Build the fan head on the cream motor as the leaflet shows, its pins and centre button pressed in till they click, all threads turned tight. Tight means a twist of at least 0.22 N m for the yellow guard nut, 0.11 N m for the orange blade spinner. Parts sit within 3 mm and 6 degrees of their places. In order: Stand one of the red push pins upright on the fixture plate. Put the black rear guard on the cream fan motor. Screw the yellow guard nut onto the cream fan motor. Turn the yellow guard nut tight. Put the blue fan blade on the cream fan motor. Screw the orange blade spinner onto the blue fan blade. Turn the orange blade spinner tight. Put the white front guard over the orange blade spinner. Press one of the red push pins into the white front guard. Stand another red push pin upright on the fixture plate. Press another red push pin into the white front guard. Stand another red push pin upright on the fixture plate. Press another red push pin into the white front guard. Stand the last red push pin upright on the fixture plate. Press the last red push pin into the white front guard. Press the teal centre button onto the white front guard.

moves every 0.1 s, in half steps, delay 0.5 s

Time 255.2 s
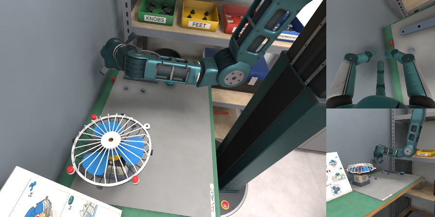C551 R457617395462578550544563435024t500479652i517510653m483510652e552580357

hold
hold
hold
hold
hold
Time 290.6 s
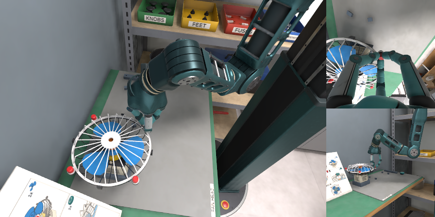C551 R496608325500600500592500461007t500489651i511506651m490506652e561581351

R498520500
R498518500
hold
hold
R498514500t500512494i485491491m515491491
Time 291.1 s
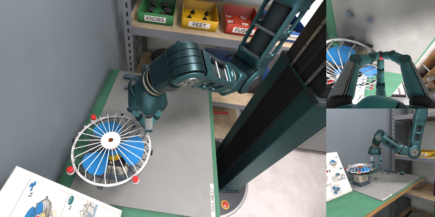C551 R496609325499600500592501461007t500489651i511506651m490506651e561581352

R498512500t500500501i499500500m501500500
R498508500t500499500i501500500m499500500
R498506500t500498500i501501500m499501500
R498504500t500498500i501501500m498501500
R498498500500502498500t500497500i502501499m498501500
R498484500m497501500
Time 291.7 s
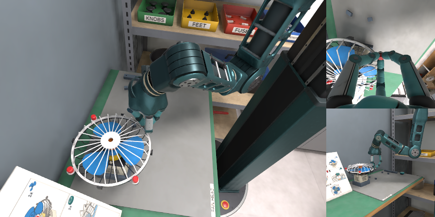C551 R497609325499600499592501462007t500488651i511506651m490506651e562581352

R498472498t500498500i501501500m498501500
R500472500m498501500
R500478500t500499501i502501501m498501501
R500488500t500498501m498501501
Ri502501501m498501501
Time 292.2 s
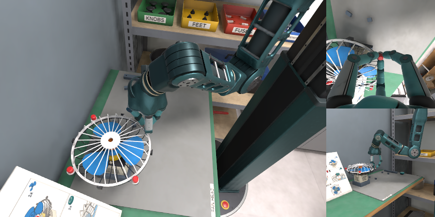C551 R497609325500600500592500461013t500485651i513508651m488507651e561581352

hold
hold
R498500526495512508500t500494500i505503500m494503500
R497500554490524517500t500488500i510506500m490506500
R501500578488534525500t500484500i514508500m486508500
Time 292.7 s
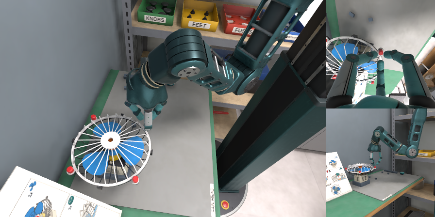C551 R496603325500600500592500461018t500482652i515509652m485509652e559581350

R508500593489538529500
R515500600491540529500
R519500600494542526500
R521502598496544520500
R523502596497544514500
R525502597497544506500
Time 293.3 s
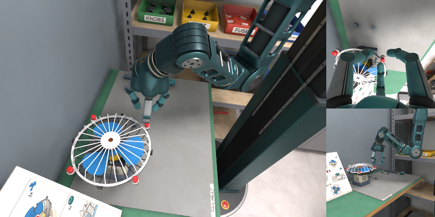C551 R496603335489599495584507447042t500470652i525514652m475514652e566582356

R527502597498546500500
R530504595498548496500
R532510593497548492500
R532524589495548486500
R533538583494546481500
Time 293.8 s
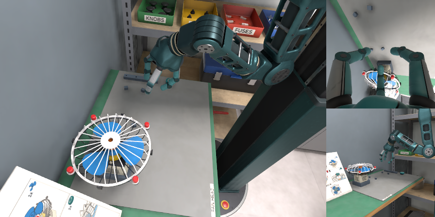C551 R500603362467594497555517418055t500464652i531518652m469518652e588580361

R534554573492540479500
R532568563490534475500
R528574549488528473500
R521570534490522475500
R514554521493514483500
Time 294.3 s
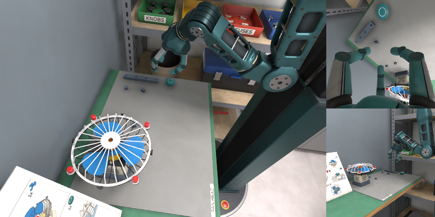C551 R508605385470595506519512403055t500464652i531518652m469518652e586580354

R509534511495508490500
R506516505497504494500
hold
hold
R498500500
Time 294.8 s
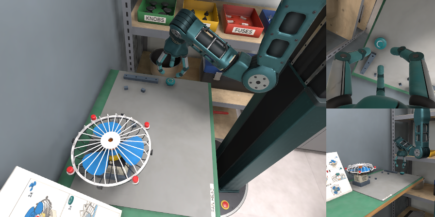C551 R517621402493600503488502401055t500464652i531518652m469518652e575581355

hold
hold
hold
R500504500500492500500t500501500i497498500m502499500
R498510500500482500500t500509498i488493497m512493497
R498514498500474500500t500502500i497498500m503498500
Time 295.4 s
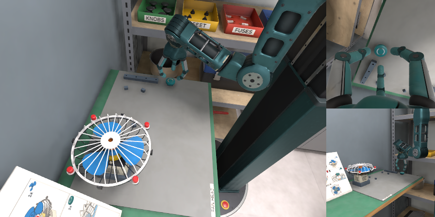C551 R519628404500600500483500402055t500464652i531518652m469518652e573582356

R498516498502470500500t500510498i489493496m512493496
R500518498502470500500t500497501i505503501m495503501
R498516500500472500500
R500518500500478500500
R500520500500486502500m497502501
R500524498
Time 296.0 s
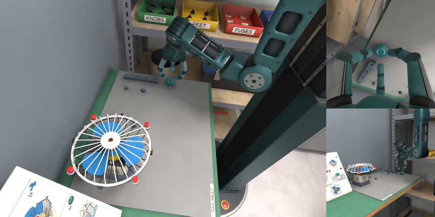C551 R519629404500600500491500400042t500469651i525514651m475515651e575581355

R498522498
R500514500500500500500
hold
hold
hold
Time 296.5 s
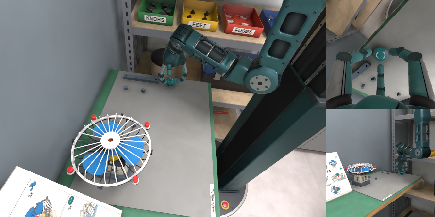C551 R519635404500600500517500401050t500467652i528516652m471517652e578581353

Rt500504500i497498500m504498500
hold
Rt500504500i497498500m504498500
Rt500504500i497498500m504498500
Rt500504500i497498500m504498500
Rt500504500i497498500m504498500
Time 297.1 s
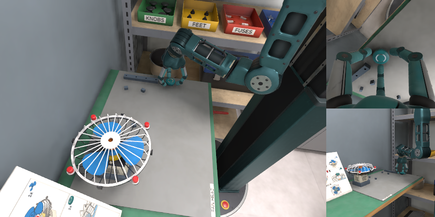C551 R518638404500600500517500402050t500467652i529517652m471517652e578581352

Rt500501499i498499499m502499499
Rt500505498i493496497m507496497
Rt500509496i489494495m511493495
Ri488493496m512493495
Rt500509497i489494496
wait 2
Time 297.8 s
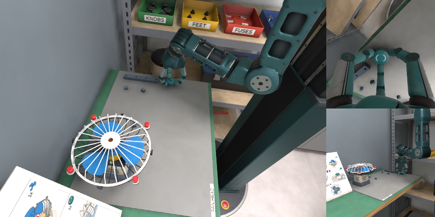C551 R518638404500600500517500402039t500473653i525514652m476514653e578581352

R498470500
R496438498502498502500
R487414491507494513500
R478404482514488523500
R470402471518482528500
